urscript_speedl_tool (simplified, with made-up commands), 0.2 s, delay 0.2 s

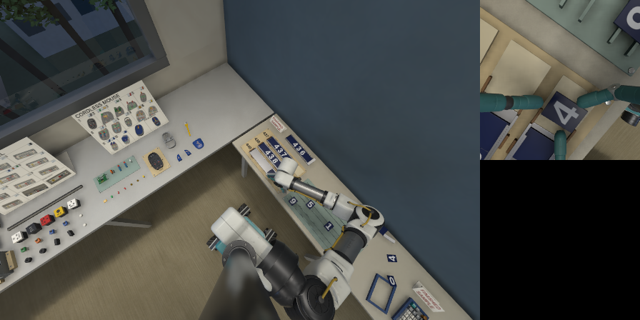R 239 1159 299, 5 100 0, -76 3 -65, 47, tips 0 -29 168, 26 15 168, -27 16 168. Base. Camera 1145, 0 93 36, 100 0 0

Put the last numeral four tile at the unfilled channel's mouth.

speedl(in_tool([-0.023, -0.005, 0.000, 0.12, -0.35, -0.01]), a=5)
rq_move(187)
set_thumb([0.000, 0.000, 0.000])
set_index([0.000, 0.000, 0.000])
set_middle([0.000, 0.000, 0.000])
set_base([0.000, 0.000, 0.00])
